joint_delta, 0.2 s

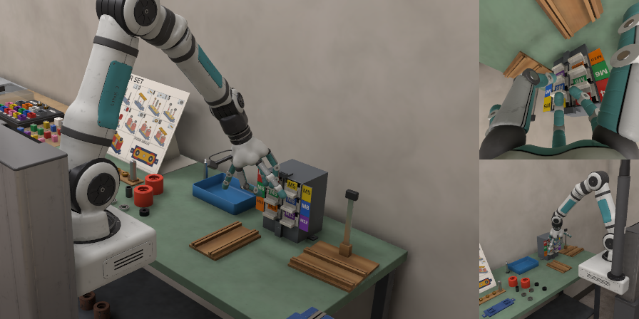R joints -3 15 121 -35 30 35, 581 -44 164, 32 -27 -91, 94 0 33, 30, tips 0 -21 147, 113 -37 129, 15 23 148, -13 17 147, -112 -36 129. Torso joints 710. Base. Camera -561 -976 852, 69 62 -38, 68 -73 4

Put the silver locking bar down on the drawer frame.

R556495466635538308497t500500500i500500500m497495498r500500500l500500501 B500500500
